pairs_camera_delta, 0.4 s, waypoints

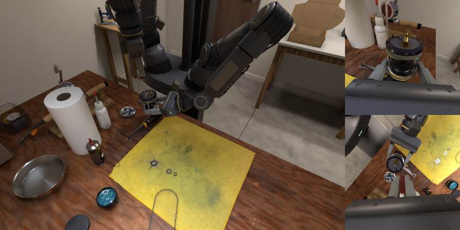R -108 -150 661, 9 74 67, 24 63 -73, 11. L -88 -39 799, -91 7 42, 27 -66 70, 69. Base. Camera 594, 0 -73 -69

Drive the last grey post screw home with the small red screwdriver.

R: position x=-2 y=-1 z=+2 rotation rx=-5.4 ry=-41.1 rz=-37.2 grip=-11 | L: position x=+0 y=+0 z=+0 rotation rx=+0.0 ry=-0.1 rz=+0.1 grip=-10 | base forward=+0 left=+0 turn_left=+0.0
